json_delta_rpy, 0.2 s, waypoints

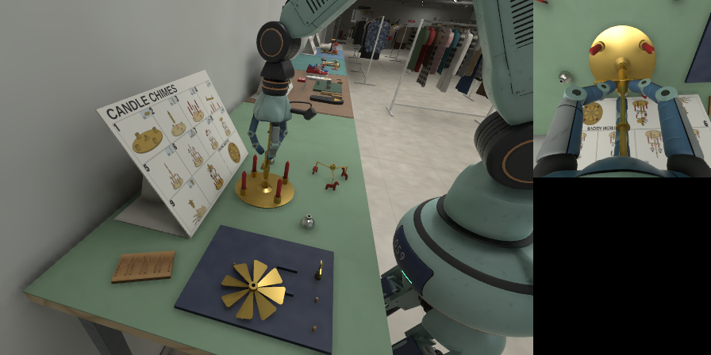R 407 -192 126, 0 0 -100, 74 68 0, 22, tips 0 -19 147, 17 9 147, -16 9 147. Base. Camera 440 390 423, -5 -84 -55, -100 1 8

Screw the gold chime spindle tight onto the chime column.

{"arm": {"position": {"x": -0.3, "y": 0.1, "z": -3.6}, "rotation": {"roll": 0.0, "pitch": 0.1, "yaw": -0.2}, "grip": 0.08, "thumb": {"thumb_x": 0.0, "thumb_y": 5.0, "thumb_z": 0.0}, "index": {"index_x": -5.0, "index_y": -3.0, "index_z": 0.0}, "middle": {"middle_x": 5.0, "middle_y": -2.0, "middle_z": 0.0}}, "base": {"forward": -0.1, "left": 0.0, "turn_left": 0.0}}
